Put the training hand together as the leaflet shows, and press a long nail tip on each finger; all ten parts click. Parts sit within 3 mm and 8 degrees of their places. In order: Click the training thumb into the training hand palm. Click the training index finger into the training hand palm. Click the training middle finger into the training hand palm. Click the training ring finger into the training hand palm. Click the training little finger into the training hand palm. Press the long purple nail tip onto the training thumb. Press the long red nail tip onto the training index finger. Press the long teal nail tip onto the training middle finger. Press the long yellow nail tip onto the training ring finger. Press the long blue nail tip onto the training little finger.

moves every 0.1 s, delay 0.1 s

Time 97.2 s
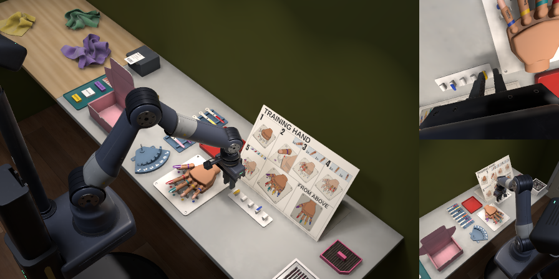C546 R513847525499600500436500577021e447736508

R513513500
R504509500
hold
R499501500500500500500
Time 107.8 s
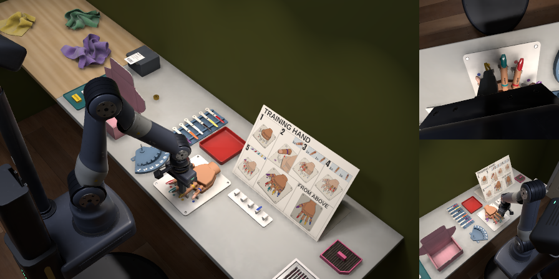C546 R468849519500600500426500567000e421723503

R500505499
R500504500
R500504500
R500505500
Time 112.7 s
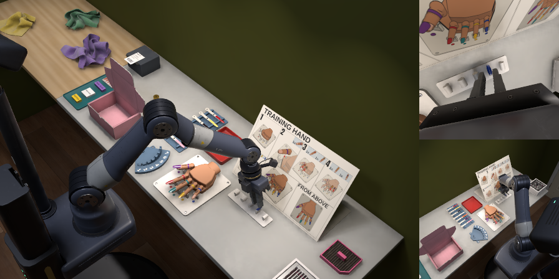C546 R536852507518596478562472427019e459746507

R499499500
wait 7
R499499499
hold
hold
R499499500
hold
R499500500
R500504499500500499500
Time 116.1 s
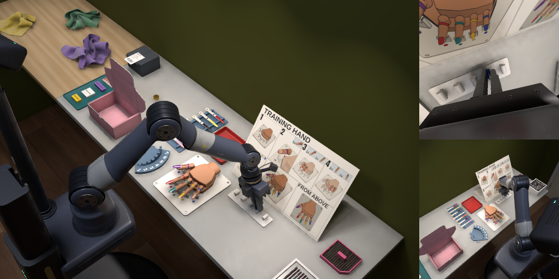C546 R537856505519596478562471427010e460748507

hold
R500499500
hold
hold
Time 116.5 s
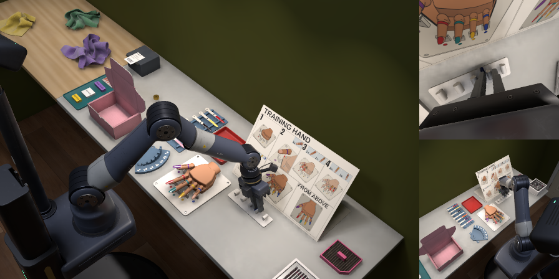C546 R537857505519596478562471427017e461748507

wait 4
R499499500500500499506
hold
R499499500500500500500
hold
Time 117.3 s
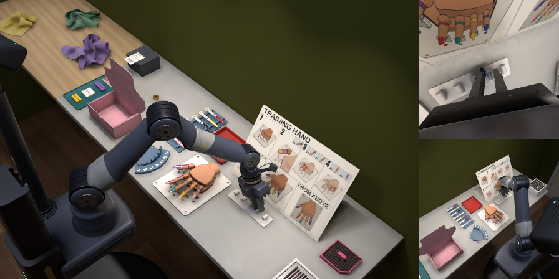C546 R537857505520595478562470427023e460748507

R498496501502500502500
R496488503505500504500
R496485503509500507500
R495489503513500512500
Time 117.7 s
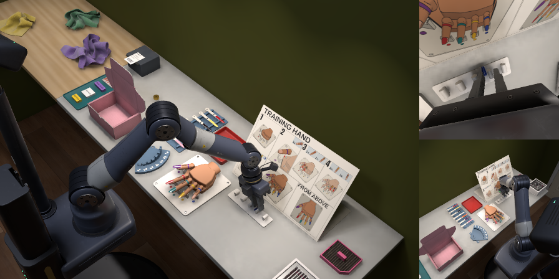C546 R536854506517597481563475426023e460747506

R496493503514500512500
R498496502510500508500
R498497501505500504500
hold
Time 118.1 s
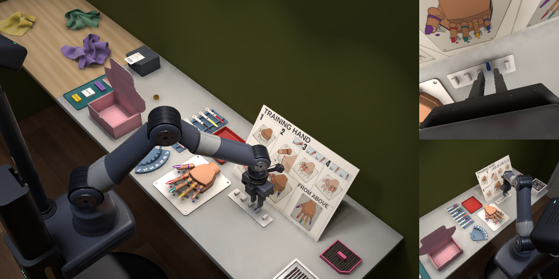C546 R535851508502600498565498424023e462748501

R499499500501500500500
hold
hold
hold
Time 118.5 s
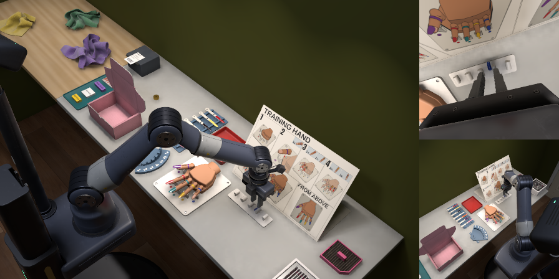C546 R534851508501600501565500424023e462749501

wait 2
R499500500500491500500
R499499500499481500500
R499499500499469500500
R499499500500460500500
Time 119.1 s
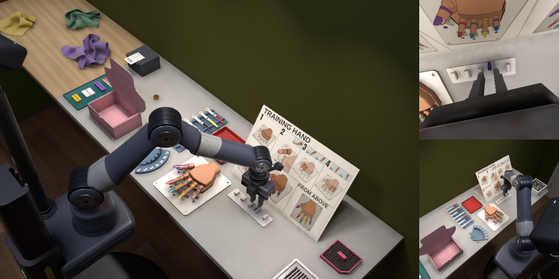C546 R534851508501600500579500438023e462749501

R499499499500455500500
R500499499500453500500
R500499500500454500500
R499499500499454500500
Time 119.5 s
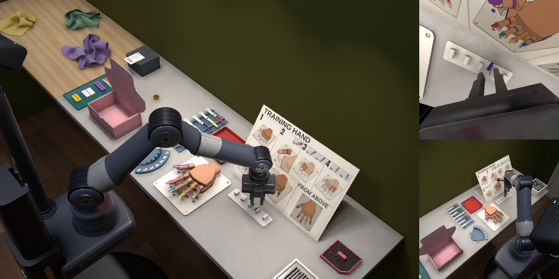C546 R535850508500600501600500502023e462749501

R499499500499454500500
R499499502500453500503
R500500504500453500500
R501501506500452500500
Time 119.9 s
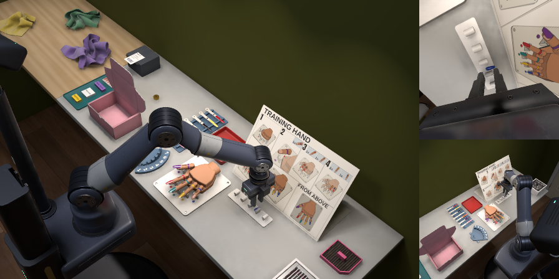C546 R535850508500600501575500566023e462749501

R501502508499453500500
R501502509499454500500
R502501509500454500500
R502501508500454500500
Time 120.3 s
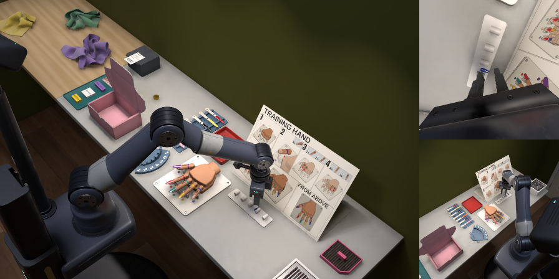C546 R535851512499600500514500599026e463750503

R501502508500454500500
R501502508500458500500
R501502507500466499500
R501503504500475499500
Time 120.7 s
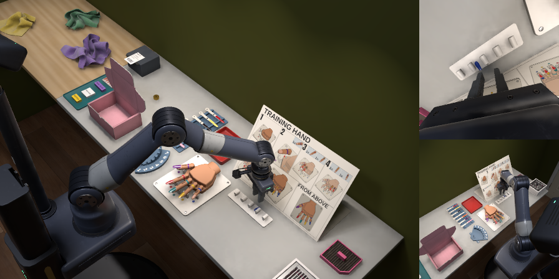C546 R536852516499600500451499587026e464752505

R500506502500485500500
R500509501500493500500
R499511501500497500500
R499512500
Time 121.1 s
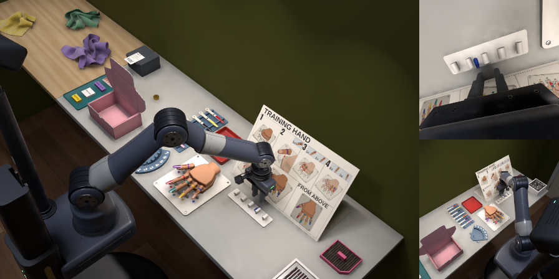C546 R537856517500600500435499576026e465753505

R499510500
R499506499
R499503499
hold
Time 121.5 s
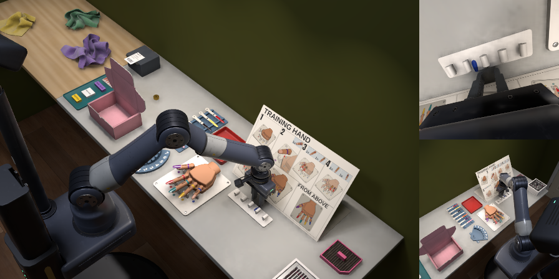C546 R537860517499600500434499575026e467755506

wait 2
R498499499
R497499498
R495499496
R495499496
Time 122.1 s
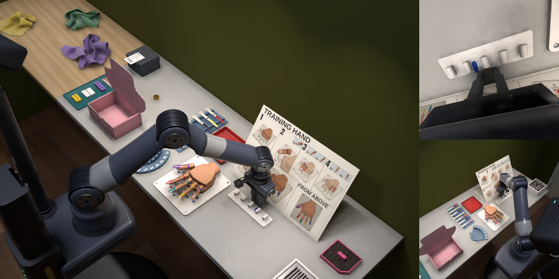C546 R536860516499600500434499575026e467755505

R495499496
R495499496
R495499496
R495499496
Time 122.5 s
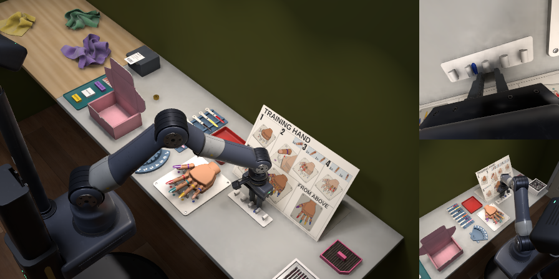C546 R534860515499600500434499575026e466753505

R495500496
R495500495
R495499496
R495499496
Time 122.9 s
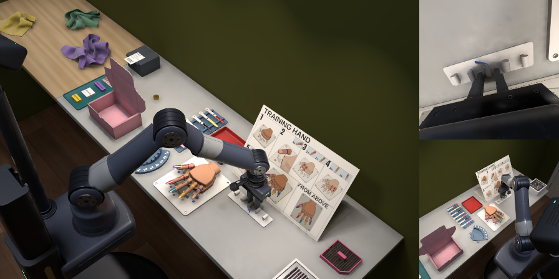C546 R532860513499600500434499575026e465752504

R495499496
R495499496
R495499497
R495500496
